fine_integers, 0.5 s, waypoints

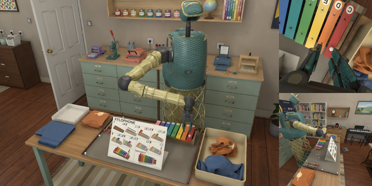R 599 -47 163, 0 0 -100, 21 98 0, 31. Base. Camera 2045 -274 1266, -87 -7 -48, -6 100 -5
59854,-4713,16323,-3392,-31225,-25,3095,0,0,0

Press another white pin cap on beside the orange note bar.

60362,-17002,19251,4396,-31104,-32,4109,3,-3,4
